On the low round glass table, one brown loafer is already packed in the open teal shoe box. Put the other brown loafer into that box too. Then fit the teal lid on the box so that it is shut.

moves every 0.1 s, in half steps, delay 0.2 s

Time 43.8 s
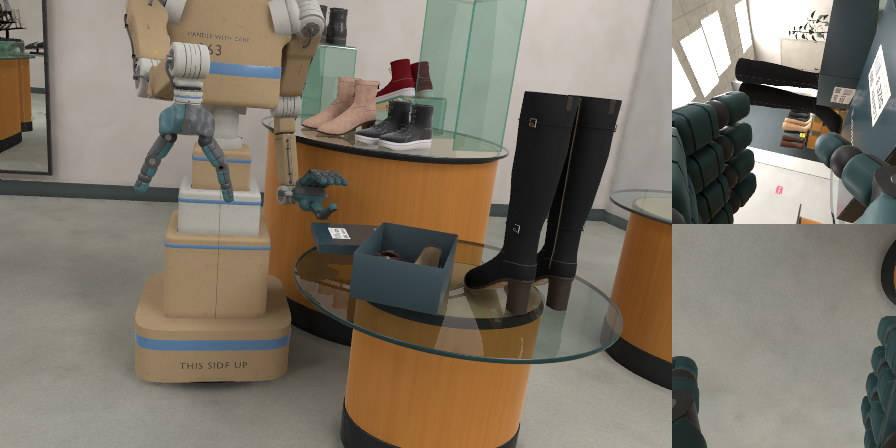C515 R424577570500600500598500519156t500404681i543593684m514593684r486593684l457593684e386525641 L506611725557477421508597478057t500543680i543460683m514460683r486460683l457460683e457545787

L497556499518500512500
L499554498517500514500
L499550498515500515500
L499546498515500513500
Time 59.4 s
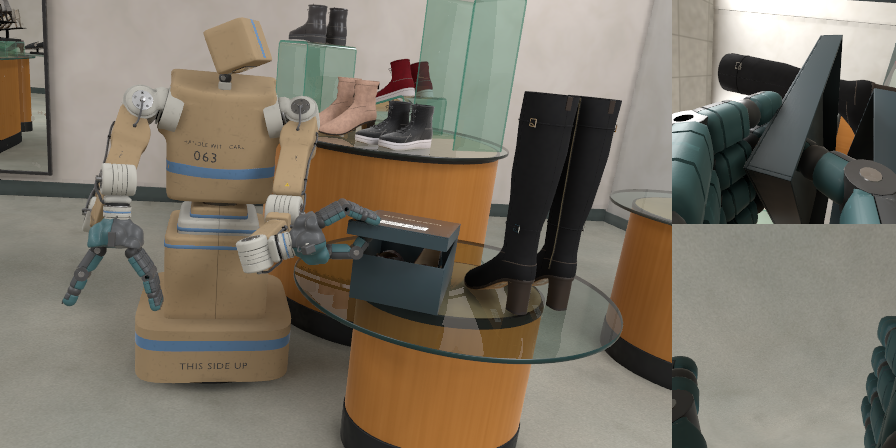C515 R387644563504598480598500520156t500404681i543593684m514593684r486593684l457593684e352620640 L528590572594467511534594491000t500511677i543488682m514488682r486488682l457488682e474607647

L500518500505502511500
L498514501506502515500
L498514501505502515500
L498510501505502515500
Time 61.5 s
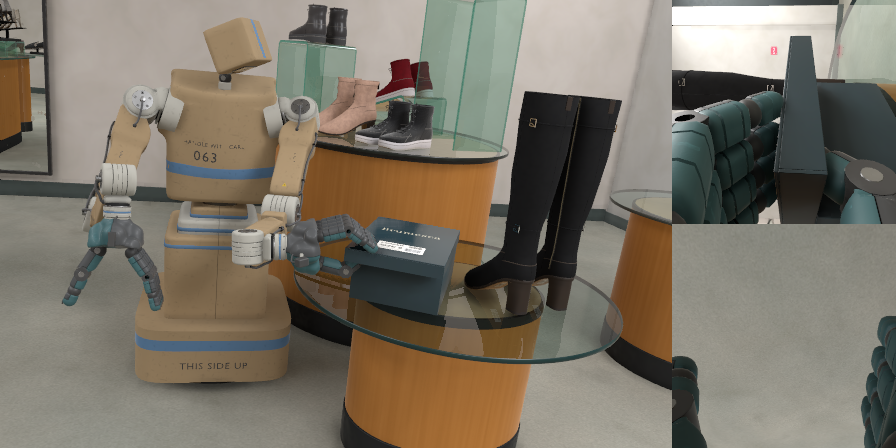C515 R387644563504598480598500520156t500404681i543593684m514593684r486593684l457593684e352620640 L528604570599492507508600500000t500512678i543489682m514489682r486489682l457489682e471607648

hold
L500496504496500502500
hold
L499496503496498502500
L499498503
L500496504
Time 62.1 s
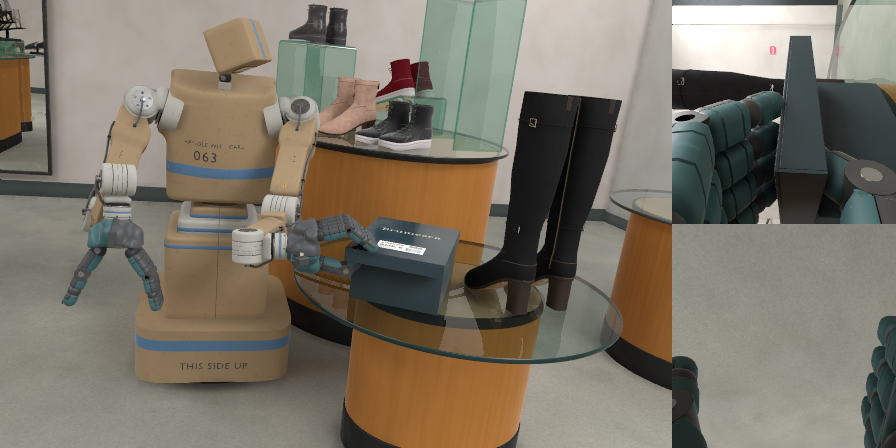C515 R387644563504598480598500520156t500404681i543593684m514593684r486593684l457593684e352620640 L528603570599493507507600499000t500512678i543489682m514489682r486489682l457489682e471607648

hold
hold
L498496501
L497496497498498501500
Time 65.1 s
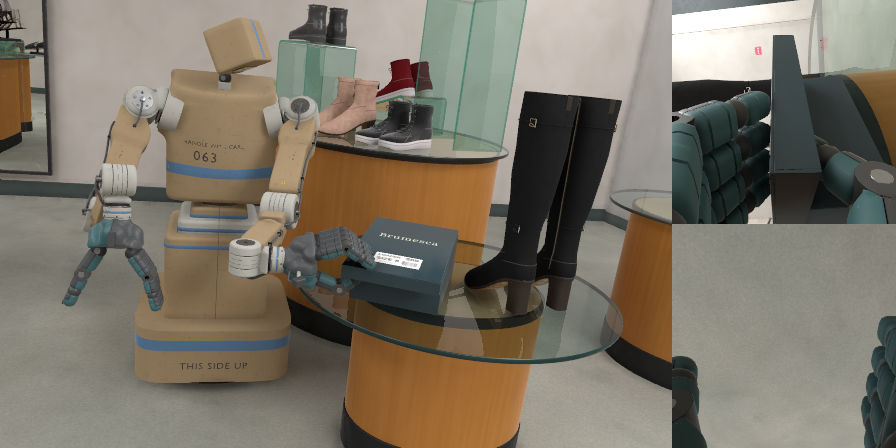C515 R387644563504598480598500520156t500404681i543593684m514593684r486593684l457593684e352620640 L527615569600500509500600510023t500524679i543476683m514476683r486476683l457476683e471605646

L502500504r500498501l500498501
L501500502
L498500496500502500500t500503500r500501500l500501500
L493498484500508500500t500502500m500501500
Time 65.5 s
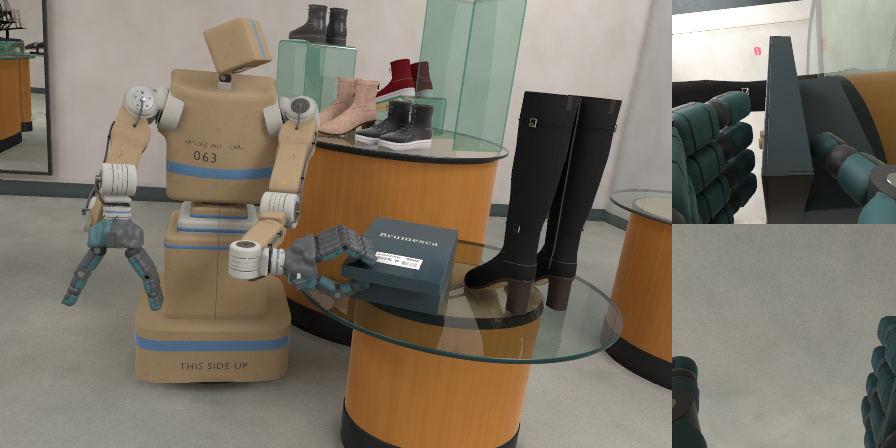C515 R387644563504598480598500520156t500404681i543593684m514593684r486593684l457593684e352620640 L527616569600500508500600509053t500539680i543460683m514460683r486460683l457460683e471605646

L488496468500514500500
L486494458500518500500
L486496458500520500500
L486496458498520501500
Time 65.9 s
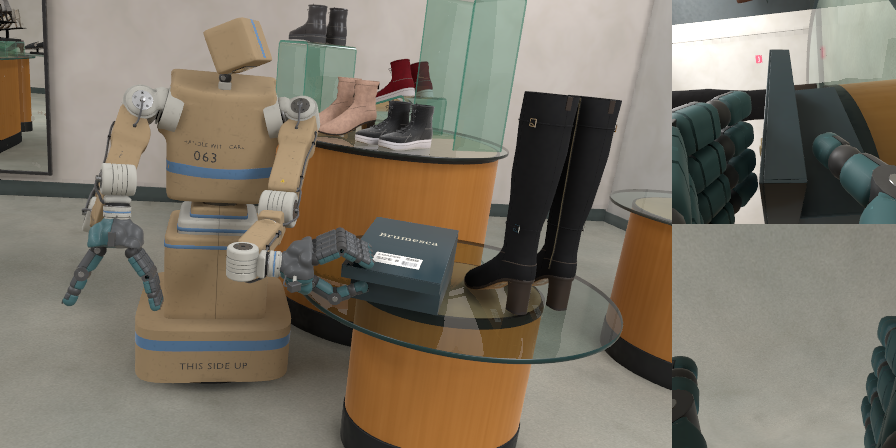C515 R387644563504598480598500520156t500404681i543593684m514593684r486593684l457593684e352620640 L525616565600499503500600509054t500541680i543461684m514461684r486461684l457461684e470603644

L488490459497518503500
L500478471495512509500
L514466487494508516500
L523458497493504518500
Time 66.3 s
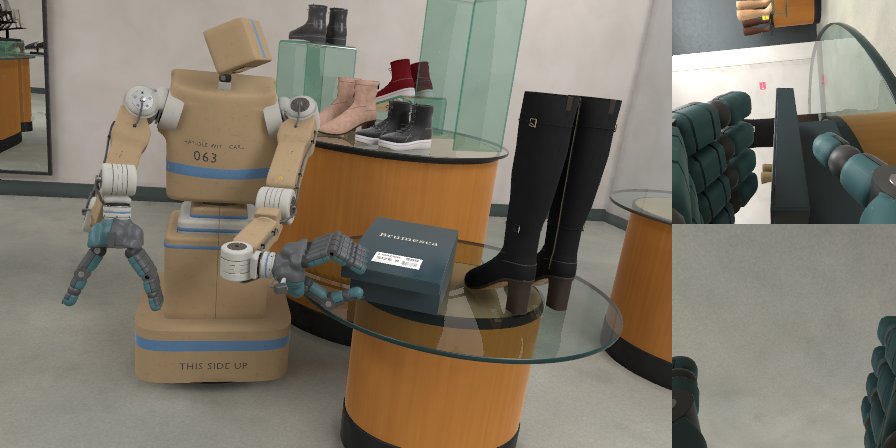C515 R387644563504598480598500520156t500404681i543593684m514593684r486593684l457593684e352620640 L522616554599500489501600509054t500541680i543461684m514461684r486461684l457461684e468601642

L524458505492500517500
L522468519494496511500
L520482535498492505500
L517492543498490501500
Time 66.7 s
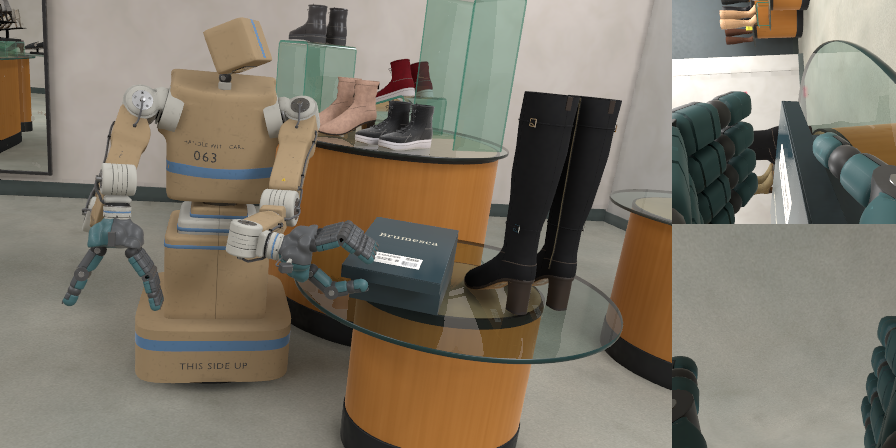C515 R387644563504598480598500520156t500404681i543593684m514593684r486593684l457593684e352620640 L525609552598510486490599504054t500541680i543461684m514461684r486461684l457461684e471602644

L515492544499490498500
L513494544500490500500
L514494542500490500500
L514496542500488500500
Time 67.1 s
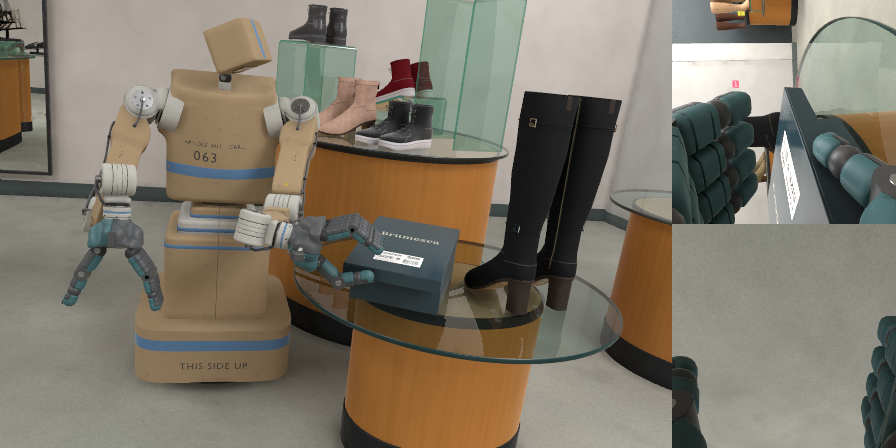C515 R387644563504598480598500520156t500404681i543593684m514593684r486593684l457593684e352620640 L529606559599514491486599501054t500541680i543461684m514461684r486461684l457461684e473607647

L513496540499490498500
L510494533499494498500t500501500
L507494525500496500500
L507496521
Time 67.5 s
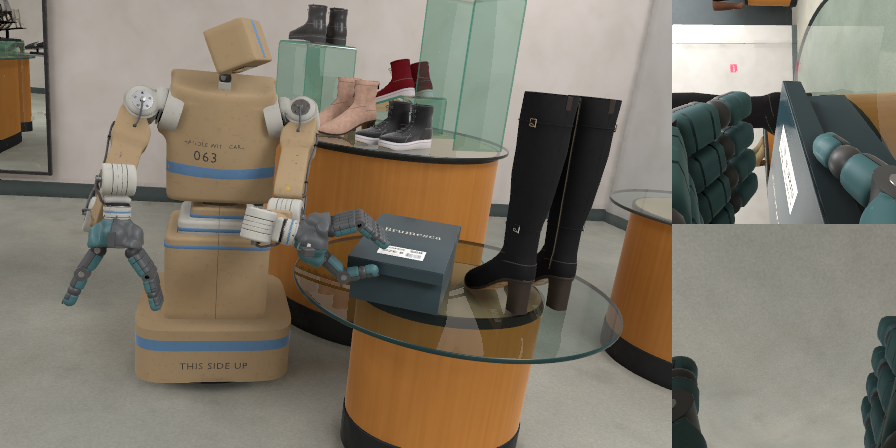C515 R387644563504598480598500520156t500404681i543593684m514593684r486593684l457593684e352620640 L533606569599514499486599500054t500541680i543461684m514461684r486461684l457461684e475610651

L505496517
L503496512
hold
hold
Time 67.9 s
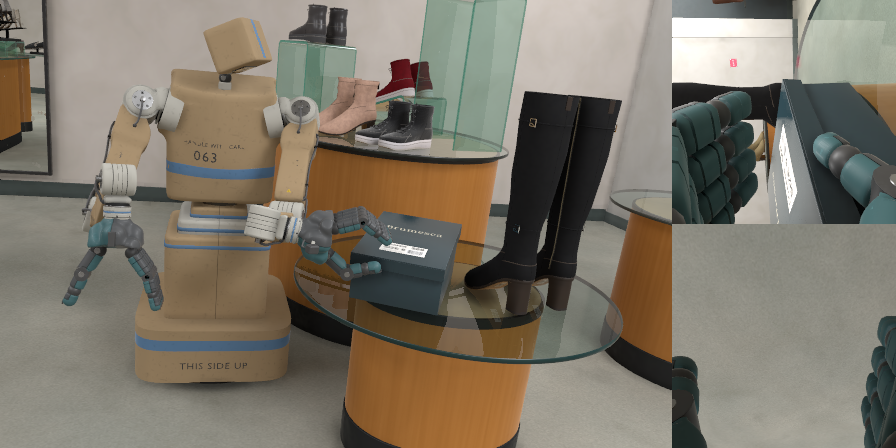C515 R387644563504598480598500520156t500404681i543593684m514593684r486593684l457593684e352620640 L534605573599514501486599500055t500541680i543461684m514461684r486461684l457461684e475613653

hold
hold
L501496502
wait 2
L496492486t500495500i500506500m500506500r500506500l500506500
L490488474t500489500i500511500m500511500r500511500l500511500
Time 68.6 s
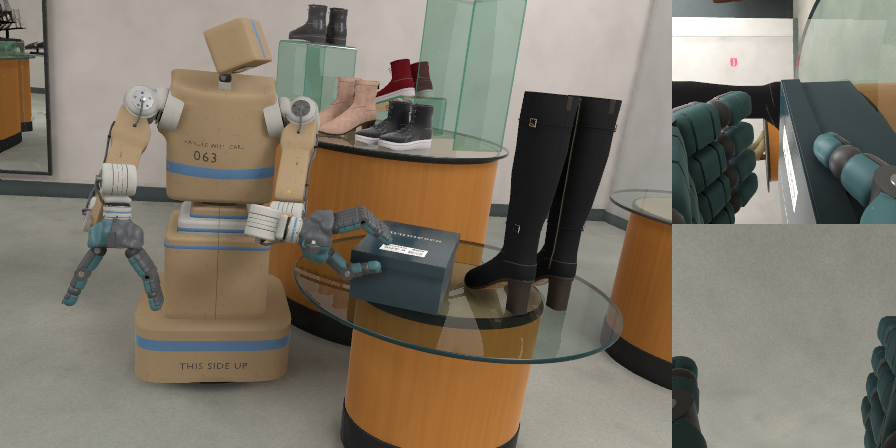C515 R387644563504598480598500520156t500404681i543593684m514593684r486593684l457593684e352620640 L534605573599514501486599500055t500542680i543461684m514461684r486461684l457461684e475613654

L493490479t500488500i500512500m500512500r500512500l500512500
L498494495t500494499i500502499m500502499r500502499l500502499
Lt500499500i500501500m500501500r500501500l500501500
Lt500499500i500501500m500501500r500501500l500501500
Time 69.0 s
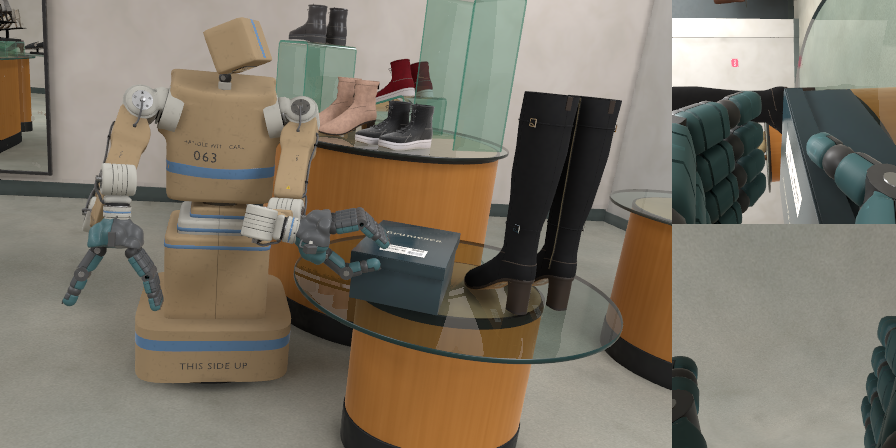C515 R387644563504598480598500520156t500404681i543593684m514593684r486593684l457593684e352620640 L533604569599514501486599500039t500535680i543470684m514470684r486470684l457470684e475609650

Lt500491498i500506499m500506499r500506499l500506499
Lt500499500i500501500m500501500r500501500l500501500
Lt500497500i500501500m500501500r500501500l500501500
R501488502 L501488502t500490497i500504499m500504499r500504499l500504499
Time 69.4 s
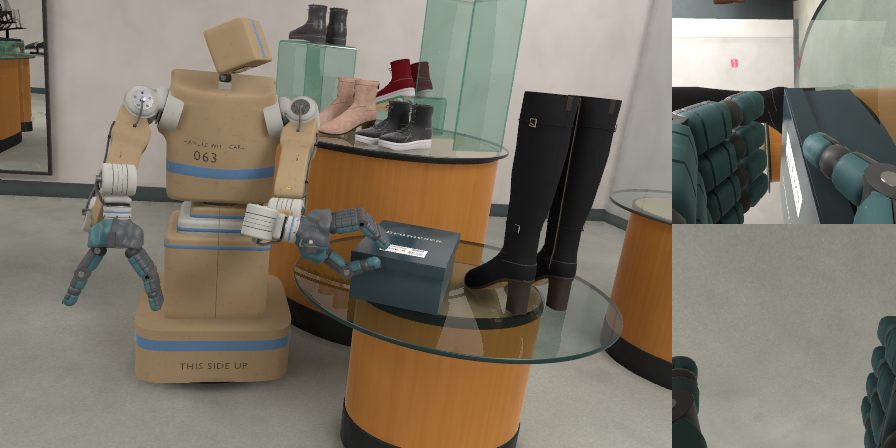C515 R387644563504598480598500520156t500404681i543593684m514593684r486593684l457593684e352620640 L533604569599514501486599500031t500530680i543473683m514473683r486473683l457473683e475610650

R500474500498500501500e505480498 L501474502t500498500i500501500m500501500r500501500l500501500e502472495
R500460500e507462501 L502460504t500493498i500503499m500503499r500503499l500503499e500452496
R503452501e508450503 L500452504t500504502i500498501m500498501r500498501l500498501e501440497
R501450502e507448501 L499450503500500500500e500438496
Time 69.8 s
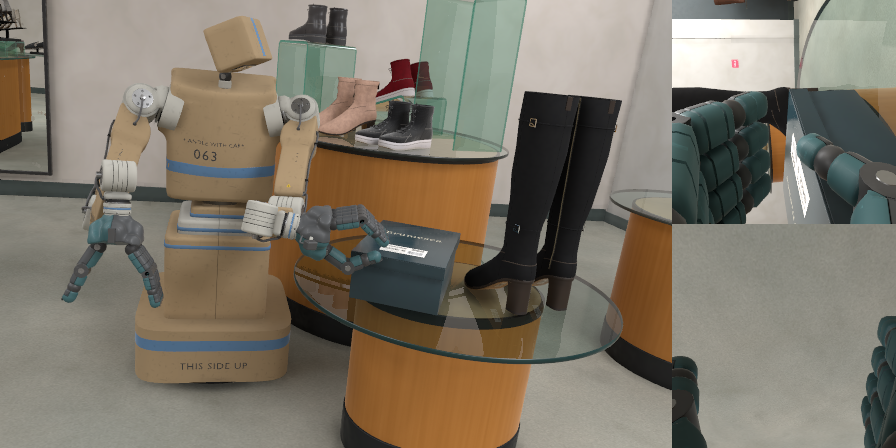C515 R387640563504598479598500520156t500404681i543593684m514593684r486593684l457593684e352619640 L533600569599514501486599500025t500526679i543475683m514475683r486475683l457475683e475608650

R500444500499500498500e504448498 L501446502e501436493
R501450502e504450500 L501450502e502438495
R499456503e508452503 L499456503e500440496
R499458503e508452503 L499458503e500440496
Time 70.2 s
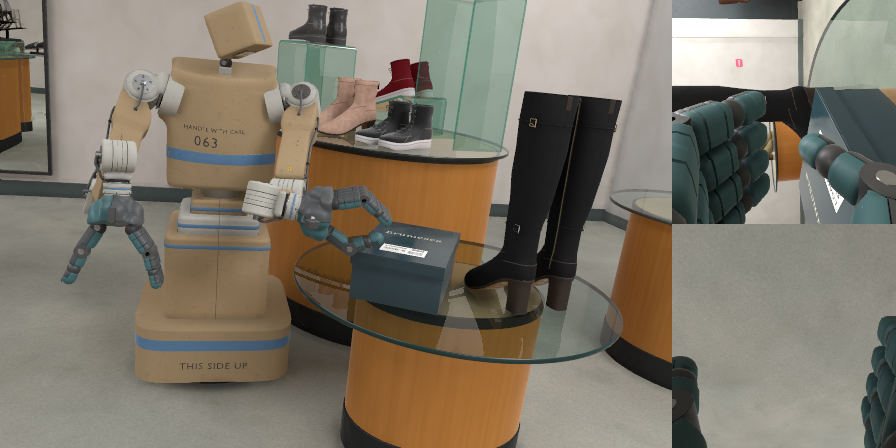C515 R387630562504598479598500520156t500404681i543593684m514593684r486593684l457593684e353608640 L533590569599514501486599500028t500528680i543474683m514474683r486474683l457474683e475596650

R501458502e510452502 L501458502e501440497
R501458502e510452502 L502458504e501440497
R501456502e509450500 L502458504e500440496
R501456502e510452502 L501458502e500438496
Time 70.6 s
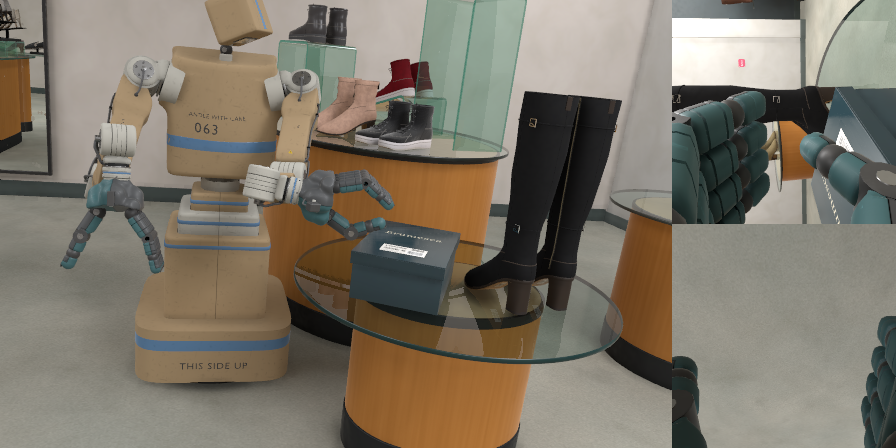C515 R387620563505598479598500520156t500404681i543593684m514593684r486593684l457593684e354598641 L533580569599514501486599500030t500529680i543474684m514474684r486474684l457474684e475584650

R501458502e508452503 L499460503e500438496
R499458503e507452501 L499458503e500438496
R499458503e507452501 L502458504e500438496
R501458502e509450500 L502458504e499438494
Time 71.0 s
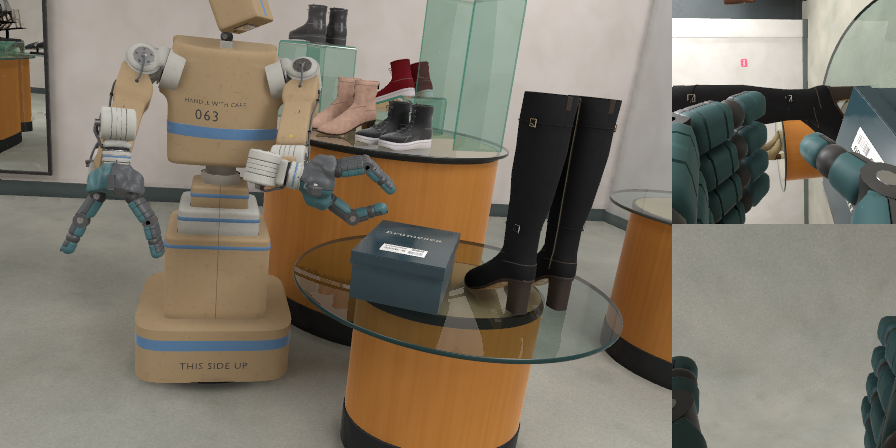C515 R388612562505598479598500520156t500404681i543593684m514593684r486593684l457593684e354587643 L533573569599514501486599500030t500529680i543474684m514474684r486474684l457474684e474572651

R501458502e509450500 L502458504e499436494
R499458503e507450501 L499460503e499436494
R501458502501500502500e508450499 L499458503e499436494
R502462504e509452500 L500462504e499436494
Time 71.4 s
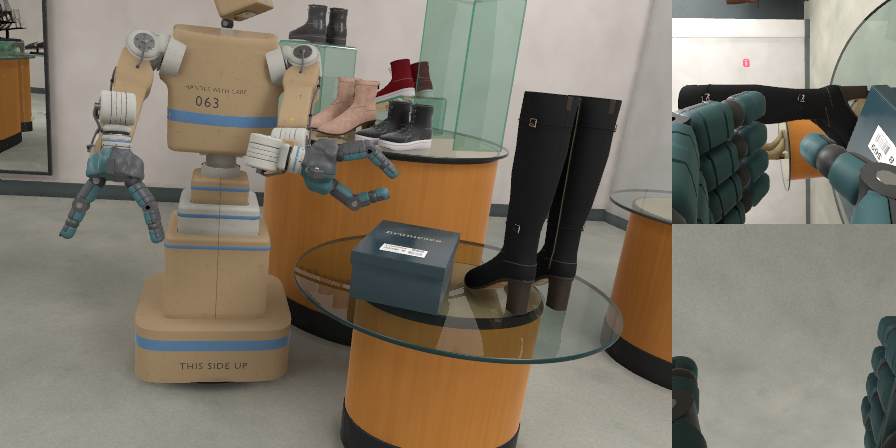C515 R387604563504598479598500520156t500404681i543593684m514593684r486593684l457593684e355577644 L533564569599514501486599500030t500529680i543474684m514474684r486474684l457474684e474561651

R502472504e507454506 L502472504e499434492
R499484503e503470503 L502484504e499450492
hold
hold
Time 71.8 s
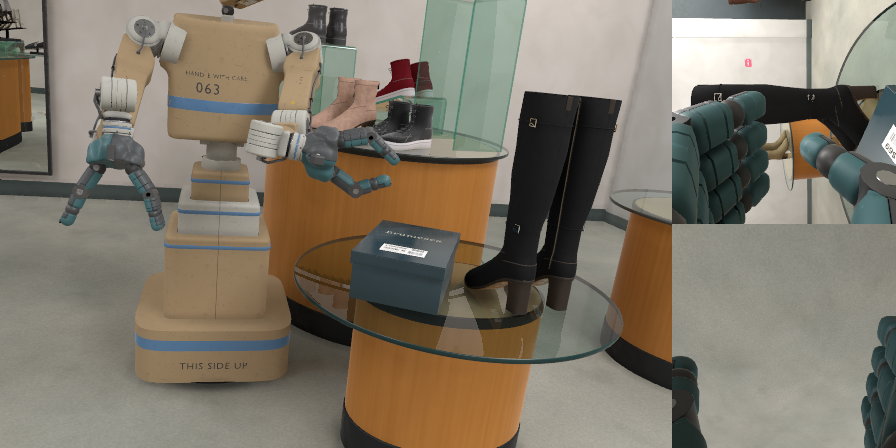C515 R387596563504598480598500520156t500404681i543593684m514593684r486593684l457593684e356568645 L533556569599514501486599500030t500529680i543474684m514474684r486474684l457474684e474549652

R501494502
L500492504500500500500
hold
L505500511501500502500
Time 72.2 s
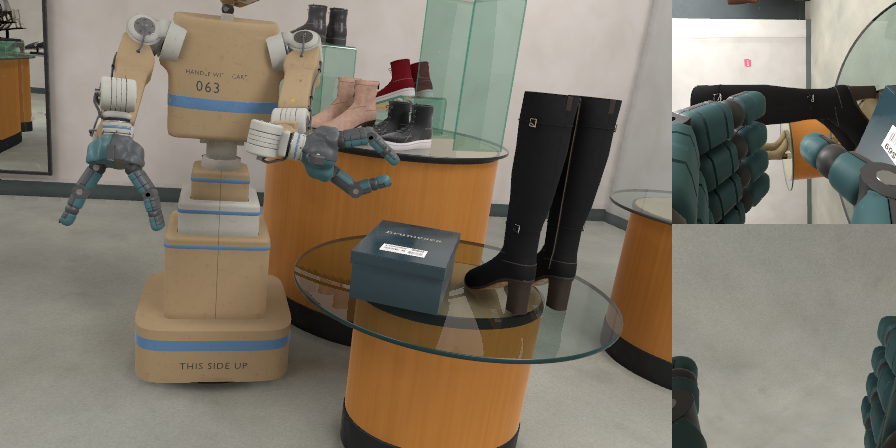C515 R387597563504598480598500520156t500404681i543593684m514593684r486593684l457593684e356567646 L533557569599514501486599500030t500529680i543474684m514474684r486474684l457474684e474547652

L517514528500502511500
L532530547500502520500
L544544564499500527500
L548552573500500529500
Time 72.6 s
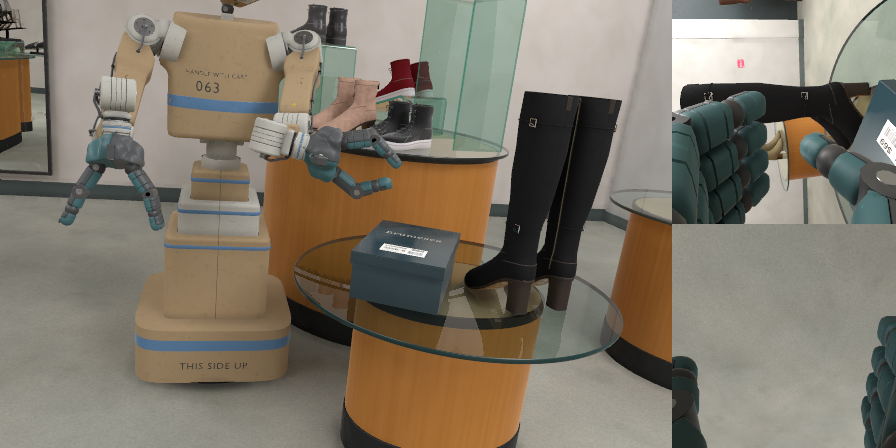C515 R387597563504598480598500520156t500404681i543593684m514593684r486593684l457593684e356567646 L534559571598517501483598501030t500529680i543474684m514474684r486474684l457474684e475551654

L548554575500500530500
L550554574500500530500
L552554573500500530500
L550556574500500530500
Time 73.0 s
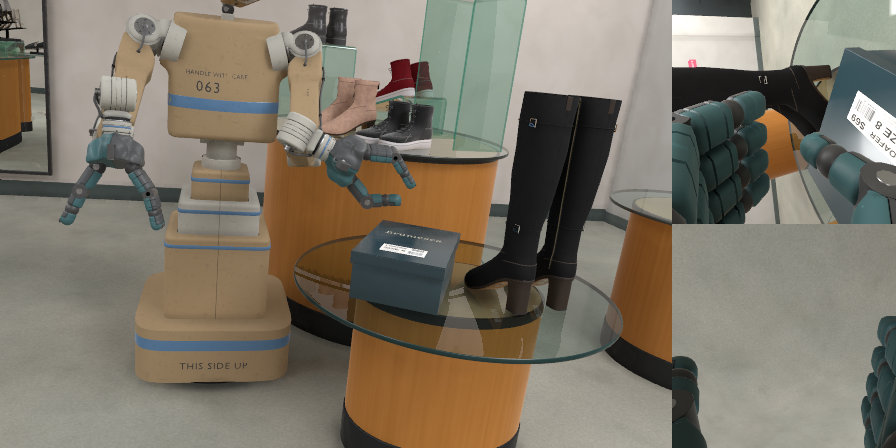C515 R387596563504598480598500520156t500404681i543593684m514593684r486593684l457593684e356567646 L544571586592539500461592501030t500529680i543474684m514474684r486474684l457474684e483564667

L549554572500500530500
L545552567500500530500
L539548557501500526500
L528544544500500520500
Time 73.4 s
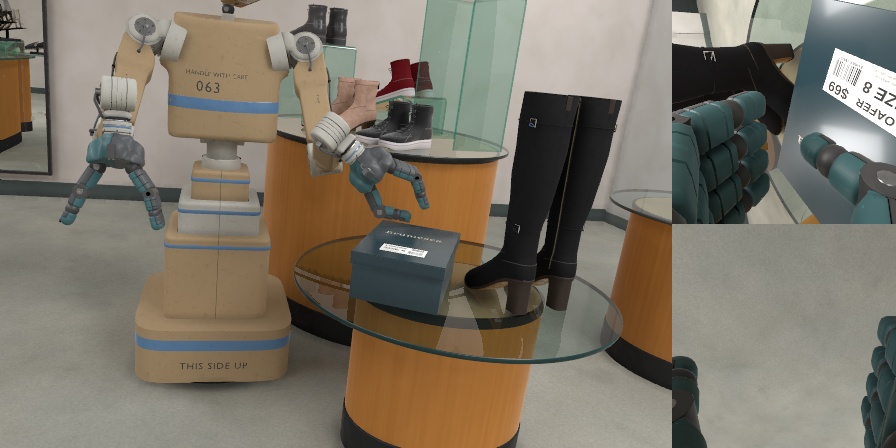C515 R387596563504598480598500520156t500404681i543593684m514593684r486593684l457593684e356567646 L556585604579561499439579502030t500529680i543474684m514474684r486474684l457474684e498572681

L515542524
L505538511500498504500
L497532503
L498524501500500500500
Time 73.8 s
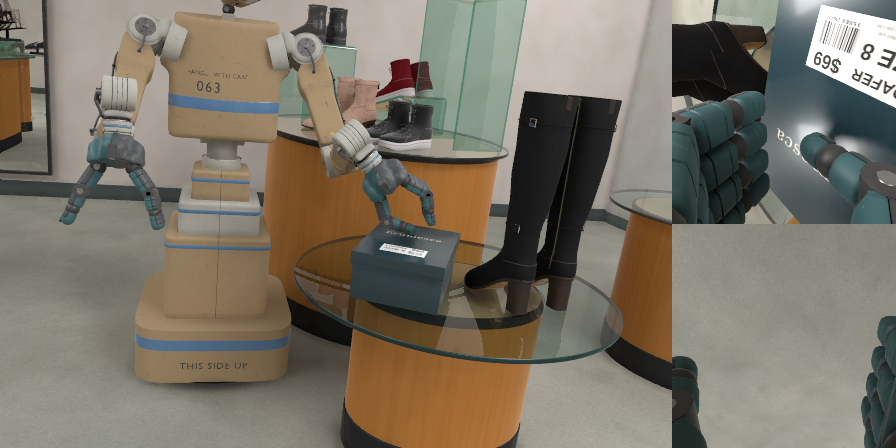C515 R387596563504598480598500520156t500404681i543593684m514593684r486593684l457593684e356567646 L562596611571571499429571502030t500529680i543474684m514474684r486474684l457474684e509573691

L498518501
L499518503
L502520504t500505501
L503522503t500507502
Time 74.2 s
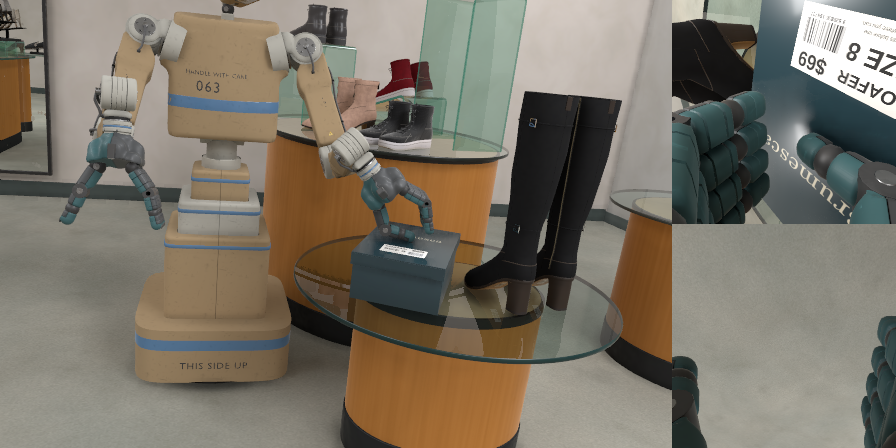C515 R387596563504598479598500520156t500404681i543593684m514593684r486593684l457593684e356567646 L561600611570571499429570501026t500526679i543474684m514474684r486474684l457474684e508574692

L504526505t500510503
L506526504t500513504
Lt500516505
L508524503t500519506
